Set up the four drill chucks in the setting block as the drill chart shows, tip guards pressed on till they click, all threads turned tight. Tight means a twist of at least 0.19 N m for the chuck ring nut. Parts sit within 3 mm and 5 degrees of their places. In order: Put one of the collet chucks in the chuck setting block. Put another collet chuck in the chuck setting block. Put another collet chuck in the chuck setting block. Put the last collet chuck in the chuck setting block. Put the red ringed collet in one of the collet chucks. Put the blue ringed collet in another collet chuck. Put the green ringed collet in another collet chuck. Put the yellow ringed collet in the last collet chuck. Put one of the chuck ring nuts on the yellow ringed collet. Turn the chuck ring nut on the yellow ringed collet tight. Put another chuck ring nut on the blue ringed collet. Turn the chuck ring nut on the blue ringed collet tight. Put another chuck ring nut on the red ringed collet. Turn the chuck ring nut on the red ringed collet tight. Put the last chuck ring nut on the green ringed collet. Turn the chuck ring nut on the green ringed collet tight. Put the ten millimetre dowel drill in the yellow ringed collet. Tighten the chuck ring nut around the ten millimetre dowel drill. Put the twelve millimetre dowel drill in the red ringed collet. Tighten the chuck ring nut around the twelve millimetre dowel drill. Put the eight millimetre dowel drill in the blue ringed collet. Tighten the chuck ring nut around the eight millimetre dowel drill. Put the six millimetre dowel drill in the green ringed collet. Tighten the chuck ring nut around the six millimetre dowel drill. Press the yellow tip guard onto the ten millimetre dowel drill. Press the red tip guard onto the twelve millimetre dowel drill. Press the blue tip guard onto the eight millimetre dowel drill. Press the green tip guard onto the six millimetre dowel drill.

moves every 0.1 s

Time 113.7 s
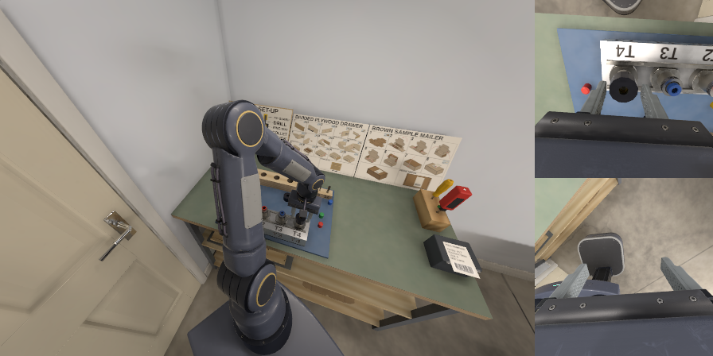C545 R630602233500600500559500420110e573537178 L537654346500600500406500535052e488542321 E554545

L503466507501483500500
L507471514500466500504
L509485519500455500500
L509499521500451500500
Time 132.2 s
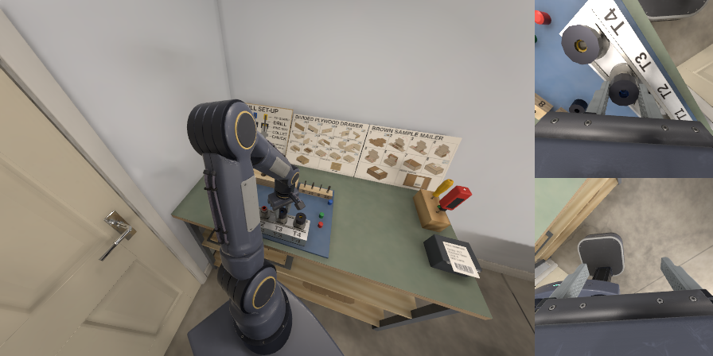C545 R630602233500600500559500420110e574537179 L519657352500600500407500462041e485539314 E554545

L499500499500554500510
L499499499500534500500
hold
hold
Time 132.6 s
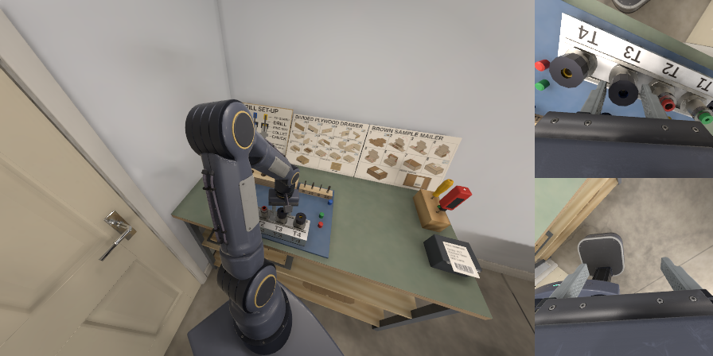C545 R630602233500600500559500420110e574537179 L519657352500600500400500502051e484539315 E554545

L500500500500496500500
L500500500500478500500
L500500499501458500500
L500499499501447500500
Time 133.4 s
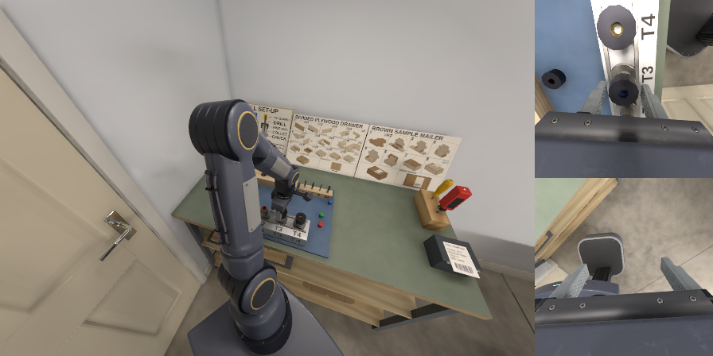C545 R630602233500600500559500420110e574537179 L519657352500600500461500408051e486538314 E554545

L499500499500446500500
L499500499500446500500e508498497
L499499499500446500500
L500499500500445500500
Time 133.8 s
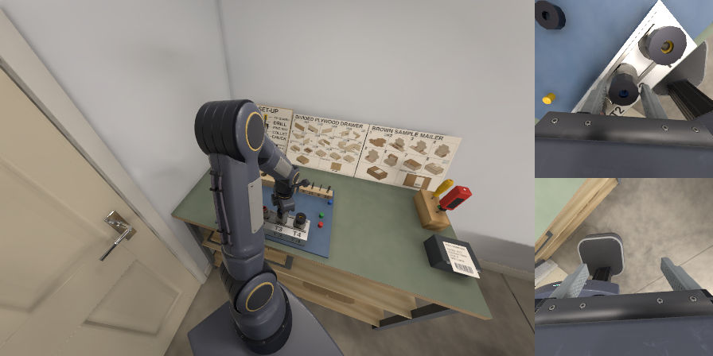C545 R630602233500600500559500420110e574537179 L519657352500600500537500407051e489538313 E554545

L499500500500445500500
L499500499500445500500
L499499499500446500500
L500499499500445500500
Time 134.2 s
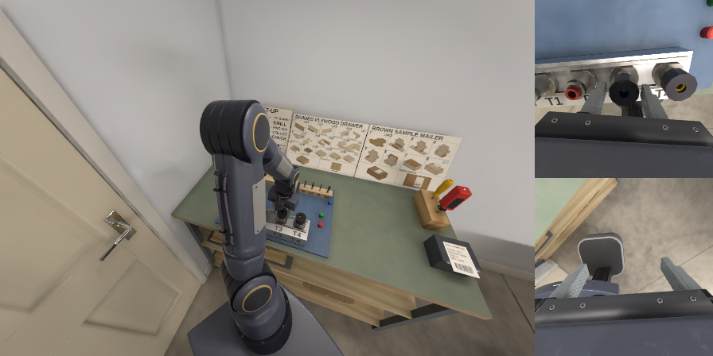C545 R630602233500600500559500420110e574537179 L519657352500600500592500461051e491537312 E554545

L500499500500445500500
L499499500501444500500
L499500499501445500500
L499500498500445499500
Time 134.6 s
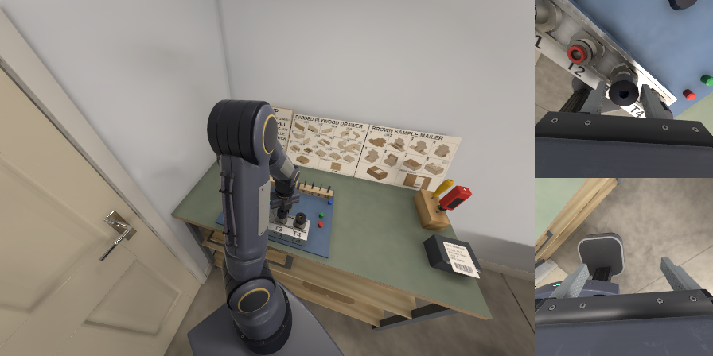C545 R630602233500600500559500420110e574537179 L519657352500600500592500539051e494537311 E554545

L499499499500446499500
L499499499500445500500e516499494
L500500499500446500500
L500500500500446500500
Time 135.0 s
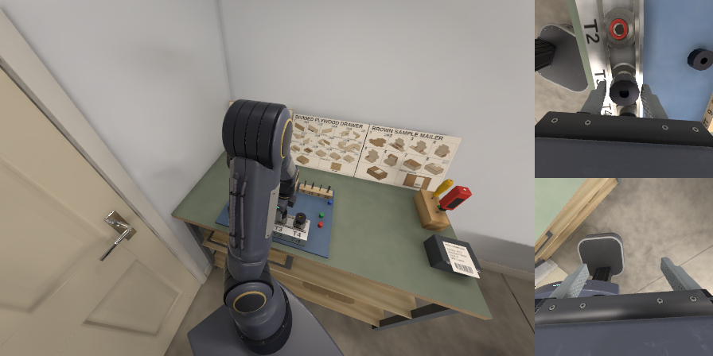C545 R630602233500600500559500420110e574537179 L519657352500600500547500588051e500536308 E554545

L499499500500445500500
L499499499500446500500
L499499499500445500500
L499500499500445500500
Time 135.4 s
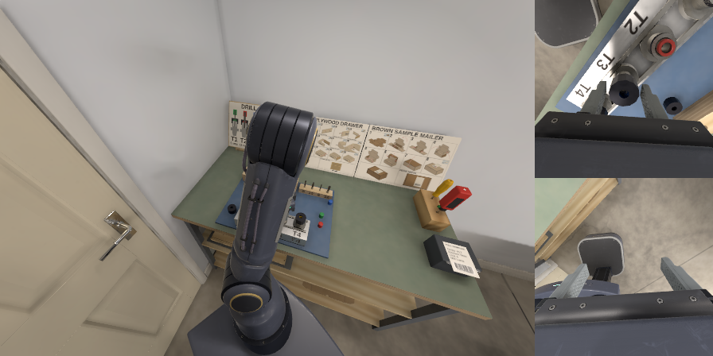C545 R630602233500600500559500420110e574537179 L519657352500600500460500592051e509537305 E554545

L499500500500447500500
L499500499500457500500
L500499499501468500460
L499499499500482500460
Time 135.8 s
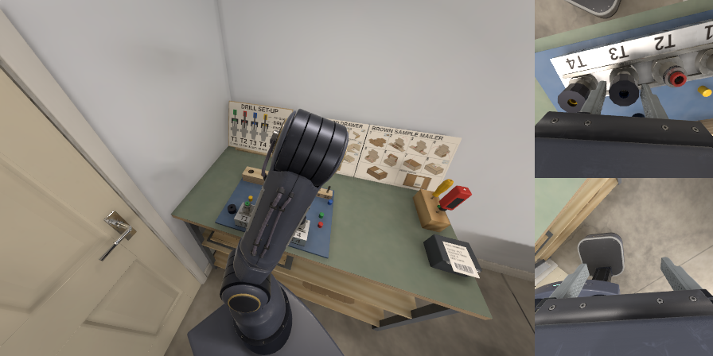C545 R630602233500600500559500420110e573537179 L519657352500600500417500555051e519538302 E554545

L499500499500492500460
L499500500
hold
L499499500500500500460
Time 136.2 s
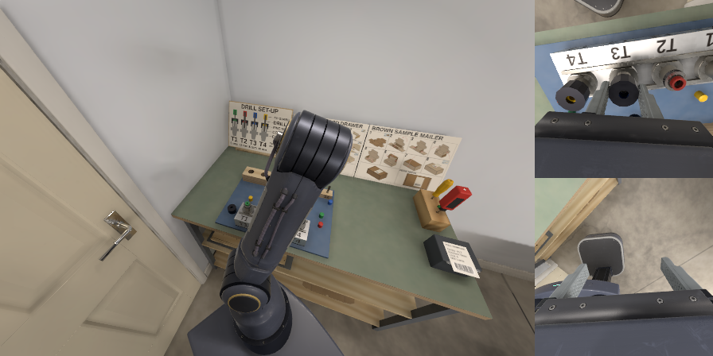C545 R630602233500600500559500420110e573537179 L519657352500600500415500552042e520539302 E554545

L499499500500500500490
L499499500500500500490
L499499500500500500490
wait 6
L499499500500523500500
L499499500500546500500
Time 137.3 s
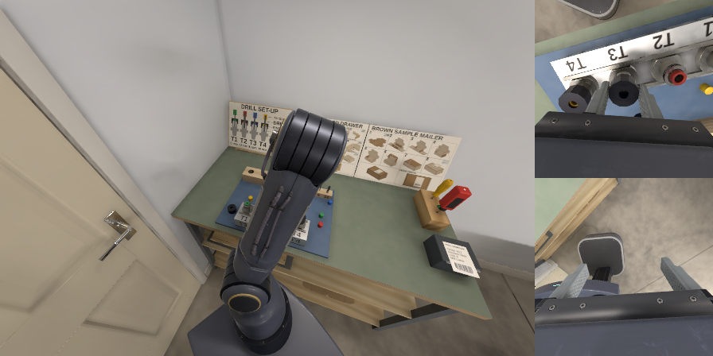C545 R630602233500600500559500420110e573537179 L519657352500600500421500561042e518538302 E554545

L499499500500557499500
L500499500500557499500
L500499500500557499500
L500499500500557500500
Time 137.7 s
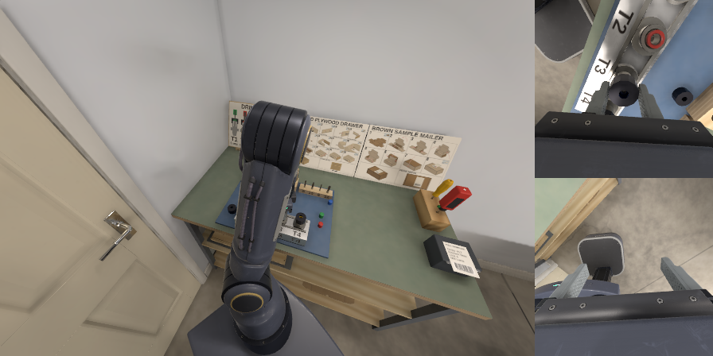C545 R630602233500600500559500420110e574537179 L519657352500600500501500600042e507537306 E554545

L500499500500557500500
L500499500500557499500
L500499500500558499500
L499499499500557500500
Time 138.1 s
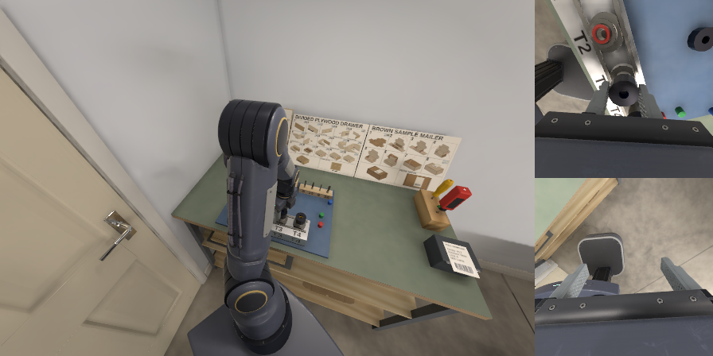C545 R630602233500600500559500420110e574537179 L519657353500600500567500574042e498537310 E554545

L499499499500557500500
L499499499500557500500
L499499499500557500500
L499499499500557500500
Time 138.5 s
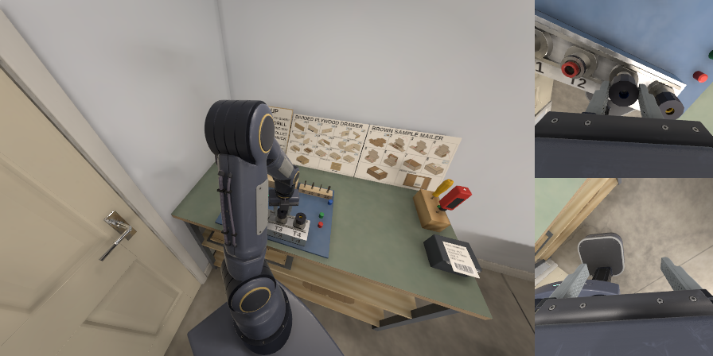C545 R630602233500600500559500420110e574537179 L519657352500600500600500491042e493537311 E554545

L499499499500558500500
L499499499500557500500
L499499499500557500500
L499499499500556500500
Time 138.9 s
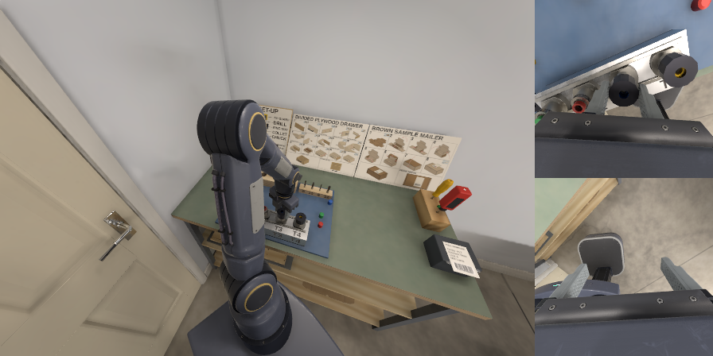C545 R630602233500600500559500420110e574537178 L519657352500600500561500421042e490538313 E554545

L499499500500557500500
L498499500500557500500
L498499500500558500500
L499499500501558501500
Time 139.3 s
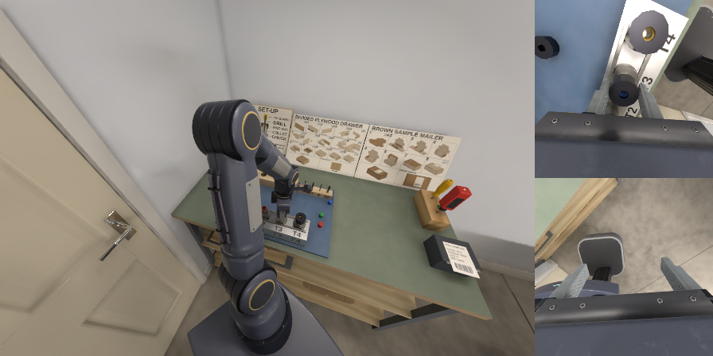C545 R630602233500600500559500420110e574537179 L519657352501600500484500401042e487538314 E554545

L499499500501558500500
L499499500501558500500
L499499500500556500500
L499499500500557500500
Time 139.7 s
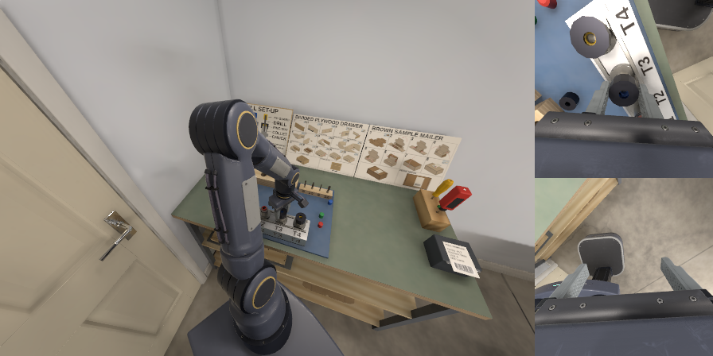C545 R630602233500600500559500420110e574537179 L519658352500600500422500438042e486539315 E554545

L499499500500557500500
L499499500501553500510
L499499500501533500509
L499499500500513500500
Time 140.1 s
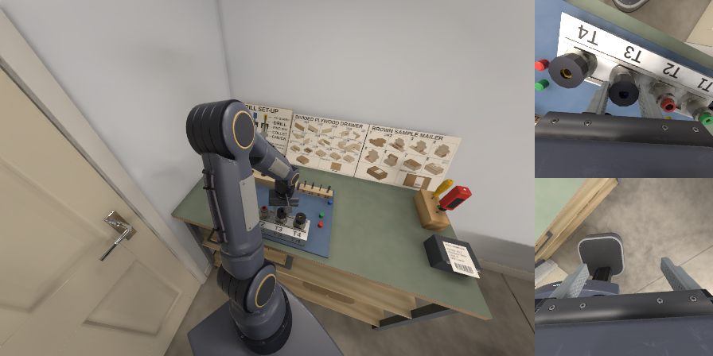C545 R630602233500600500559500420110e574537179 L519658352500600500400500504042e484539315 E554545

hold
hold
hold
L500500499500496500500
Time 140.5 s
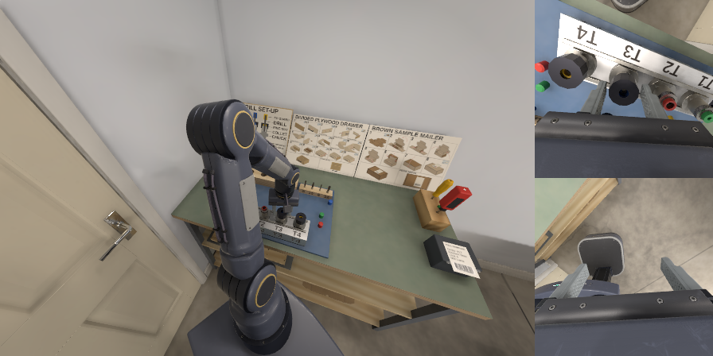C545 R630602233500600500559500420110e574537179 L519658352500600500400500504051e484539315 E554545

L500500499500478499500
L499499499501458499500
L499499499500447500500
L499499499500445500500
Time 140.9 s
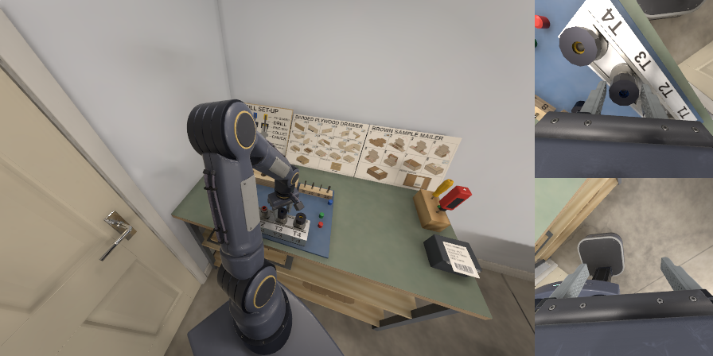C545 R630602233500600500559500420110e574537179 L519658353500600500415500448051e485539315 E554545

L500500499500444500500
L499499499500445500500
L499499499500446500500
L499499500500446500500
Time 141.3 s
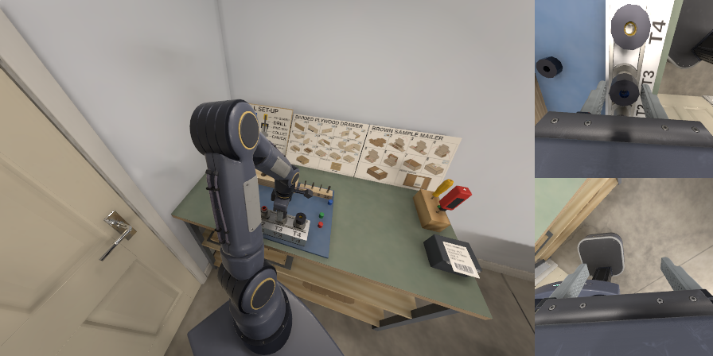C545 R630602233500600500559500420110e574537179 L519657352500600500468500405051e486538314 E554545

L499500499500445500500e508499498
L500500499500445500500
L500499499500446500500
L499499499500445500500
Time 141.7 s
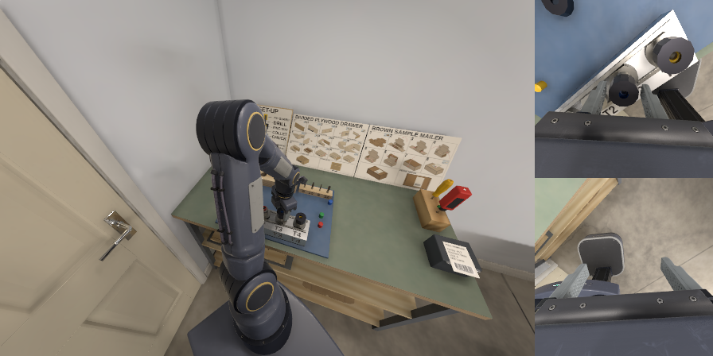C545 R630602233500600500559500420110e574537179 L519658352500600500545500411051e489538313 E554545

L499500499500446500500
L499500499500445499500
L499499500500445499500
L499499499500445500500
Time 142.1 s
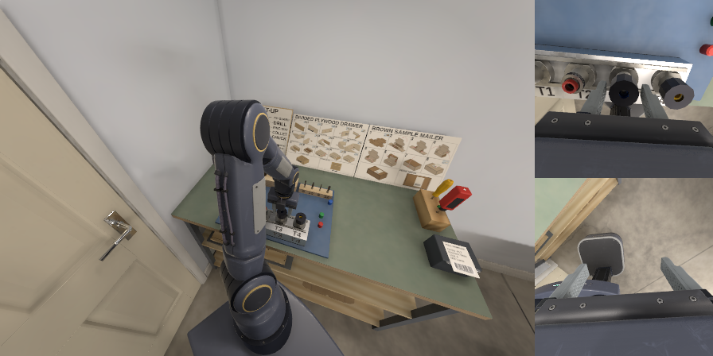C545 R630602233500600500559500420110e574537179 L519658353500600500598500479051e491537312 E554545

L500499499500445500500
L500500499500445500500e512499495
L499500500500445500500
L499499500500445500500
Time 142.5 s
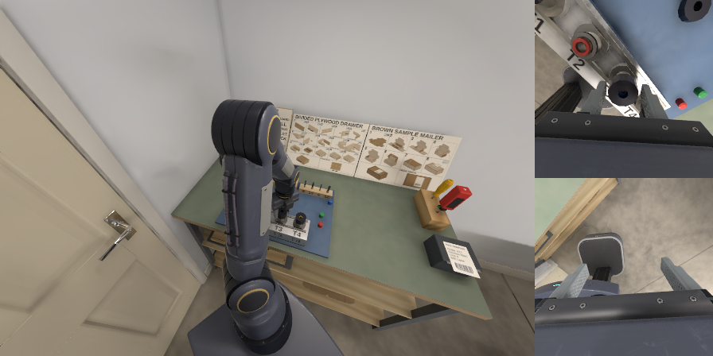C545 R630602233500600500559500420110e574537179 L519657353500600500584500554051e496537311 E554545

L499499499500445500500
L499499499500445500500
L499500499500445500500
L499500499500446500500
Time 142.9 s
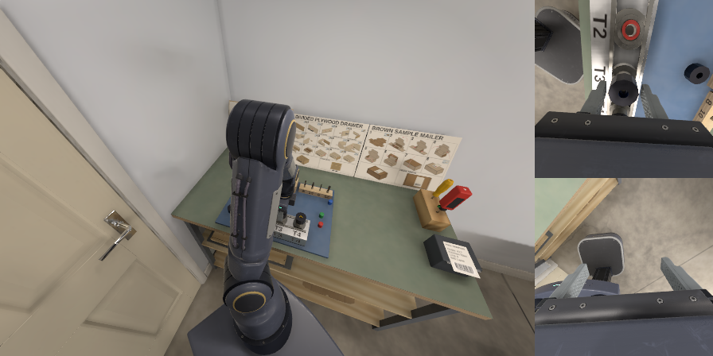C545 R630602233500600500559500420110e574537179 L519657352500600500520500598051e501536308 E554545

L499500499500446500500
L499499499501445500500
L499499500501445500500
L500499500500448500500
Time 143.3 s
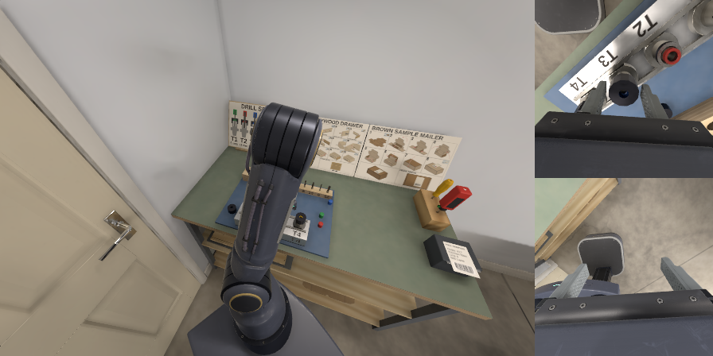C545 R630602233500600500559500420110e574537179 L519657353500600500444500583051e511537305 E554545

L500500500500456500500
L499500499500468500460
L499500499500481500460
L499499499500492500460
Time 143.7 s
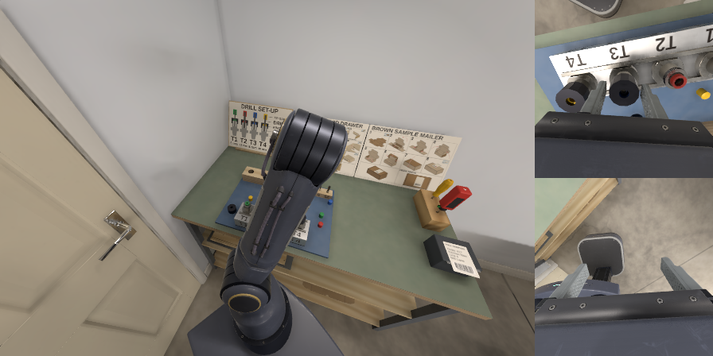C545 R630602233500600500559500420110e573537179 L519657353500600500416500554051e518539302 E554545

hold
L499500499500500500460
L499500499500500500490
L499500499500500500490
L499500499500500500490
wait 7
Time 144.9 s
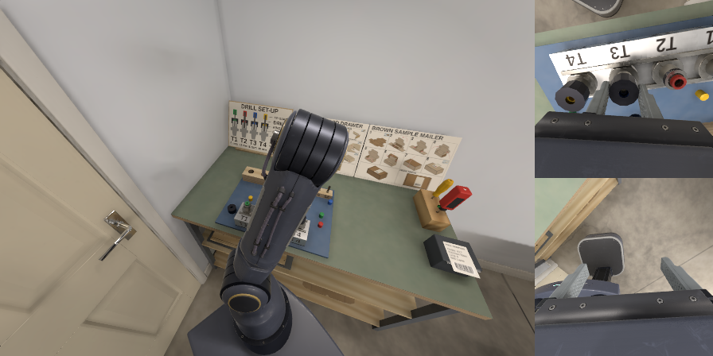C545 R630602233500600500559500420110e573537179 L519657352500600500415500553042e519539302 E554545

L499500499500523500500
L499500499500546500500
L499500499500557500500
L499500499500558500500
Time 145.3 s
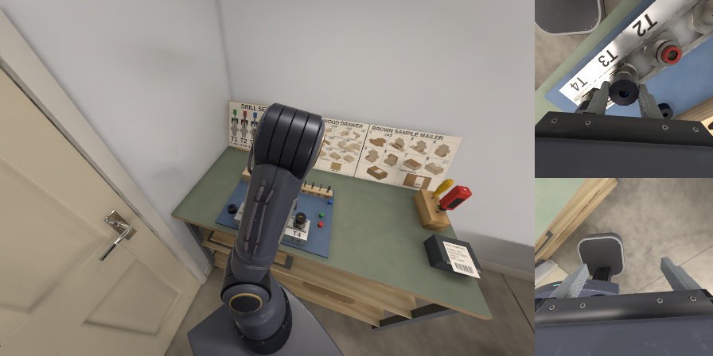C545 R630602233500600500559500420110e573537179 L519657352499600500463500593042e511537305 E554545

L499500500500556499500
L499500500500557499500
L499500500500558500500
L499500500500557500500
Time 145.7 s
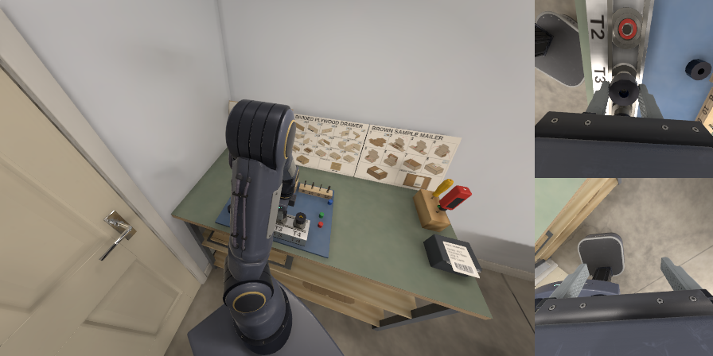C545 R630602233500600500559500420110e574537179 L519657352500600500534500594042e501536308 E554545

L499500500500556500500
L499500500500557500500
L499500500500556500500
L499500500500557500500
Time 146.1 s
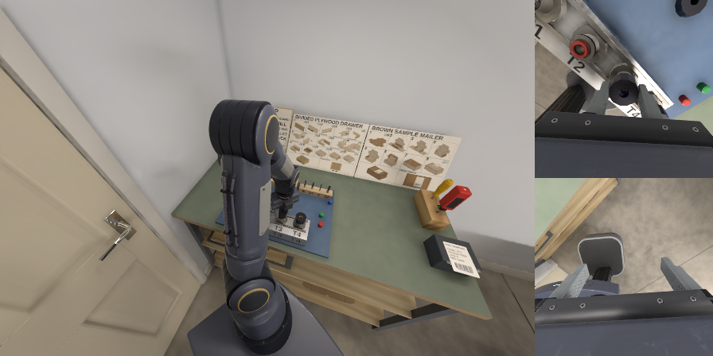C545 R630602233500600500559500420110e574537179 L519657352500600500595500530042e495537311 E554545

L499500500500557500500
L499500500500558500500
L499500500500558500500
L499500500500557500500
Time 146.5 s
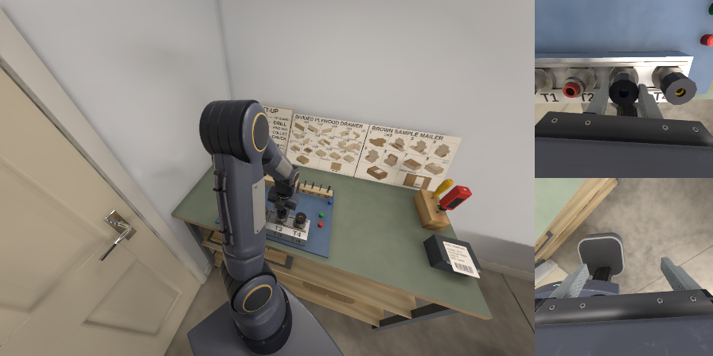C545 R630602233500600500559500420110e574537179 L519657352500600500586500449042e491537312 E554545

L500500500500557500500
L500500500500556500500
L500500500500558500500
L500500500500558500500
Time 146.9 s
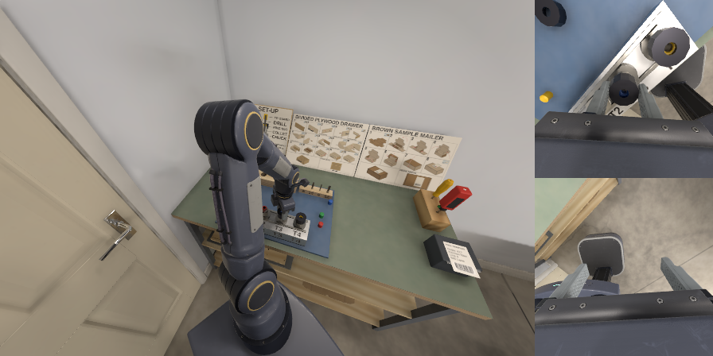C545 R630602233500600500559500420110e574537179 L519658352500600500532500405042e488538314 E554545

L500500500500557500500
L500500500501558500500
L500500500501557500500
L500500500500557500500
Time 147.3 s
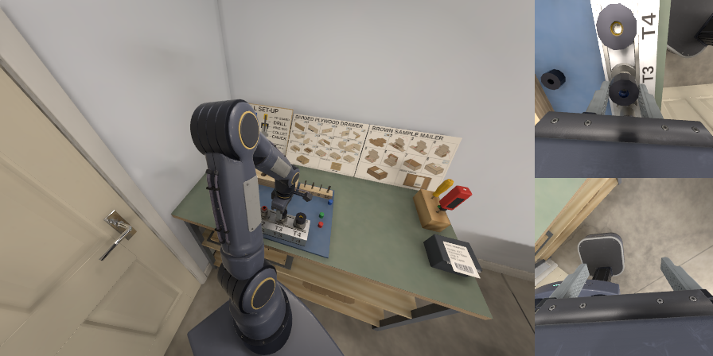C545 R630602233500600500559500420110e574537179 L519658353500600500443500418042e486539315 E554545

L500500500500557500500
L500500499500557500500
L500500499500557500500
L500500499500553500500
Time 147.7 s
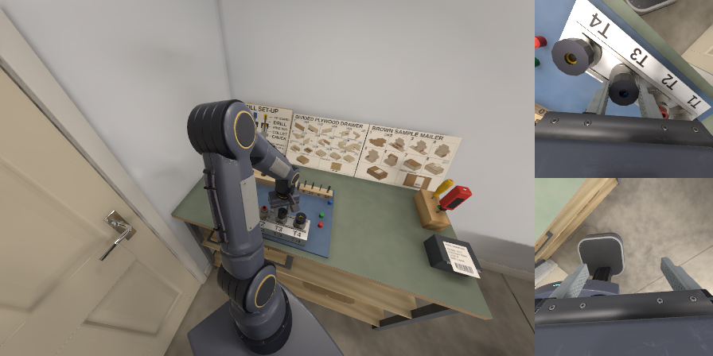C545 R630602233500600500559500420110e574537179 L519658352500600500401500486042e485539315 E554545

L499500499500534500500
hold
hold
L499500499500500500500
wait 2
L499500499500500500510
hold
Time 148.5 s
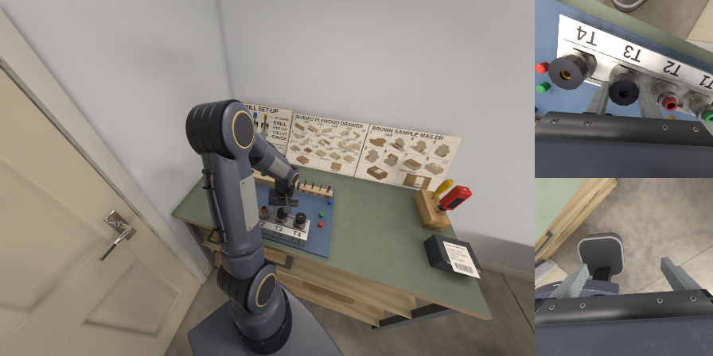C545 R630602233500600500559500420110e574537179 L519658352500600500400500506042e484539316 E554545

hold
hold
L500497500
L500485500
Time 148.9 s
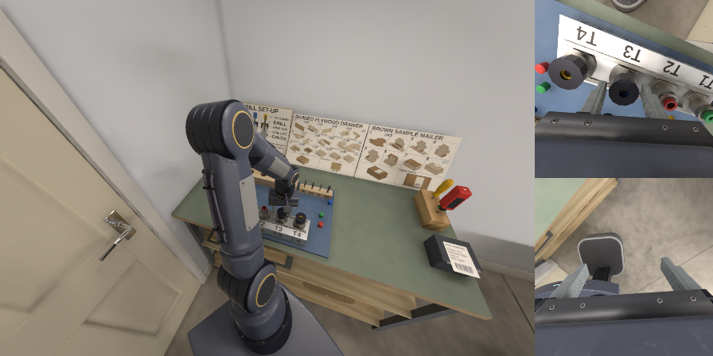C545 R630602233500600500559500420110e574537179 L519657352500600500400500506052e484539315 E554545

L500472501500497500500
L501466506500484500500
L503469513500468500504
L505482519500457500500
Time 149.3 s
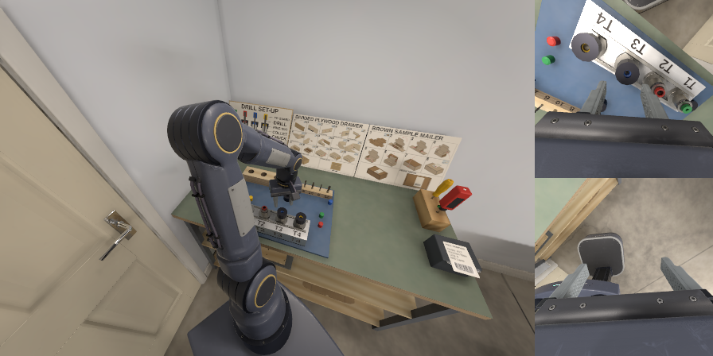C545 R630602233500600500559500420110e574537179 L520644357500600500403500475052e480537310 E554545

L505495522500452500500
L505504522500450500500
L505506522500449500500
L505507522500449500500
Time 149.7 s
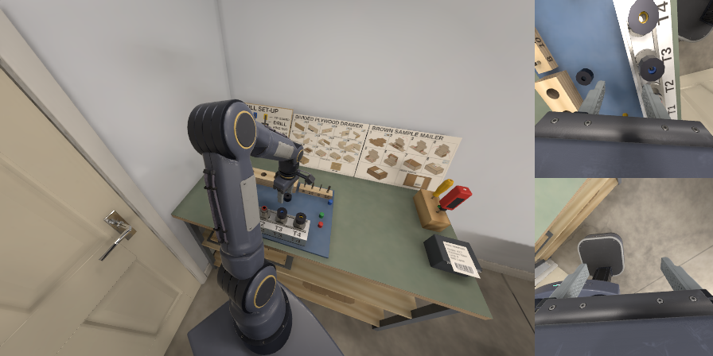C545 R630602233500600500559500420110e574537179 L522646366500600500444500417056e485539315 E554545

L505507522500450500500
L505507522501450500500e521506513
L505507521501450500500e522506512
L505507521500450500500
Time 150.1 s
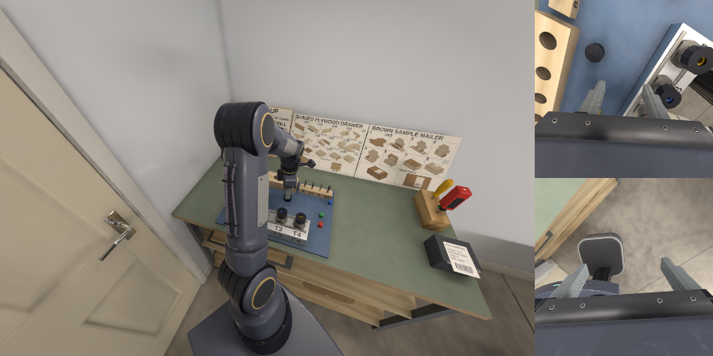C545 R630602233500600500559500420110e573537178 L525649375500600500514500401056e493542321 E554545

L505508522500450500500
L505509522501450500500
L506511521501450500500
L506516522500450499500
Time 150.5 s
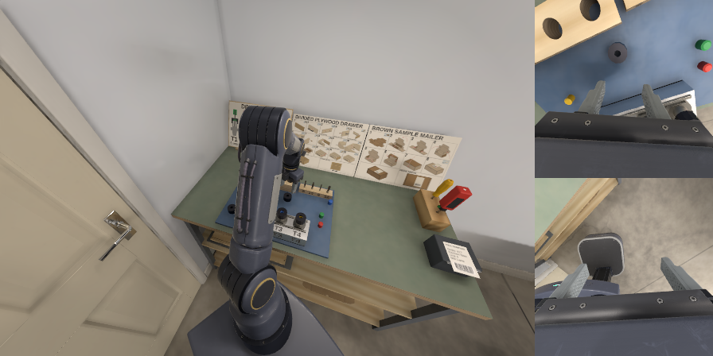C545 R630602233500600500559500420110e573537178 L527653384500600500570500429056e503546327 E554545

L505523522500451499500
L504532519500458500500
L503537514501467500500
L501531507501481500500
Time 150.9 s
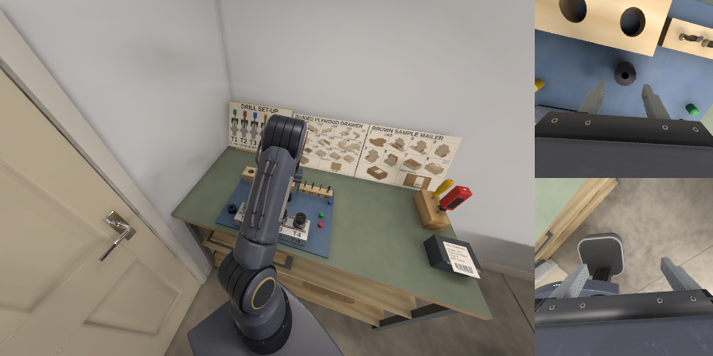C545 R630602233500600500559500420110e573536178 L529667392500600500599500485056e513555335 E554545

L500522502
L500511499
L500505499
hold
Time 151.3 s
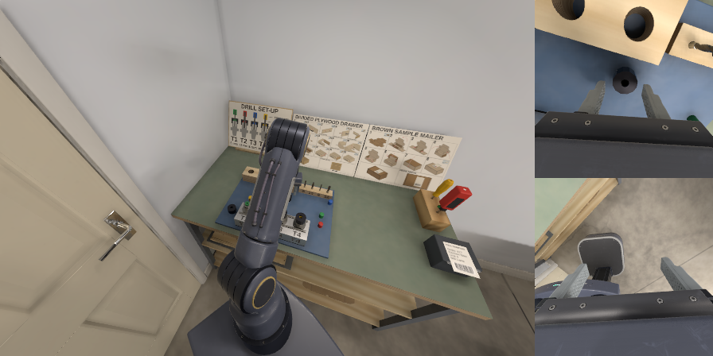C545 R629602233500600500559500420110e573536178 L529672393500600500599500488056e515559338 E554545

L499500499
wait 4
L500499499
hold
hold
hold
L500505499
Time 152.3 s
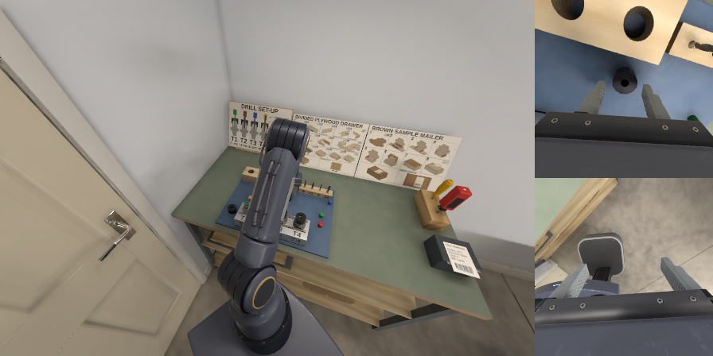C545 R630602233500600500559500420110e573537178 L529672392500600500599500487056e515559338 E554545

L501512498
L501517498
L500518499500500500460
L499514500500500500460
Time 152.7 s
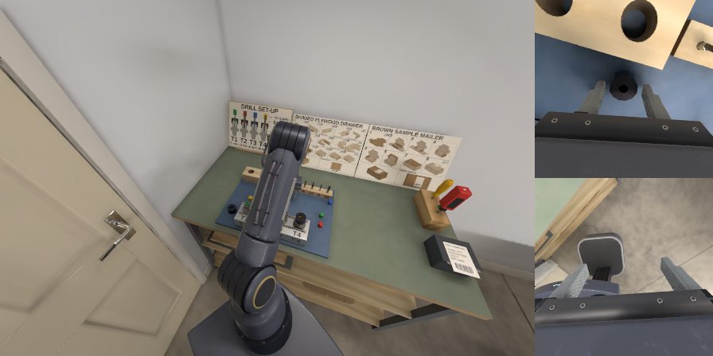C545 R630602233500600500559500420110e573537178 L530678392500600500599500487056e517562340 E554545

L500508499500500500460
L500503499
hold
L499500499500500499460
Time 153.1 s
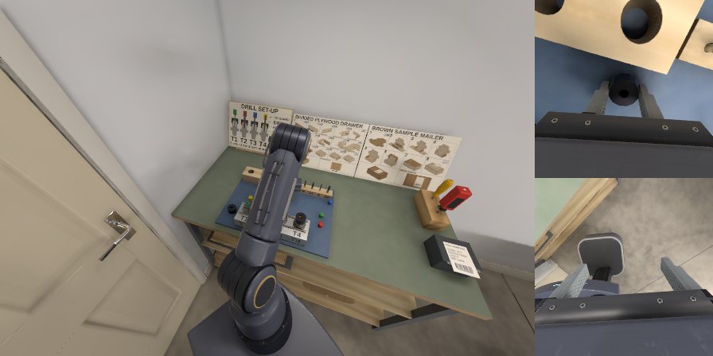C545 R629602233500600500559500420110e573536178 L530681392500600500599500487043e518564341 E554545

L499499499500500500490
L499500499500500500490
L500500499500500500490
hold
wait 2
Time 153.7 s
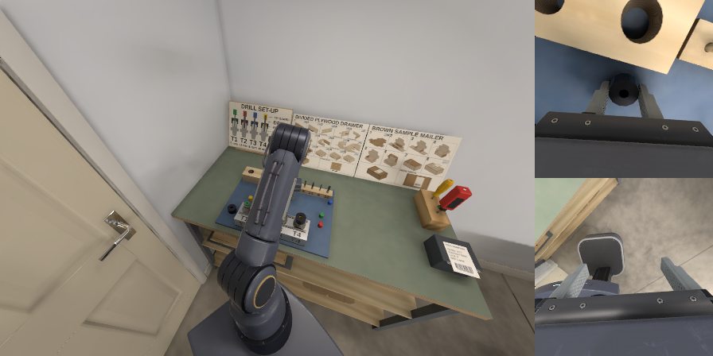C545 R630602233500600500559500420110e573536178 L530681392500600500599500487042e518564341 E554545

L499486499500497500500
L497472497500492500500
L492462491501478500500
L487463485500463500500
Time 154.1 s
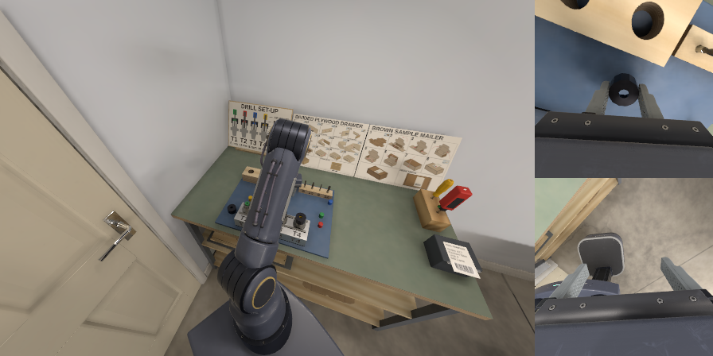C545 R629602233500600500559500420110e573536178 L528672391500600500600500502042e516558336 E554545

L485470482500454500500e502478475
L484479482500451500500e505483477
L484483481500450500500
L484485481500451500500
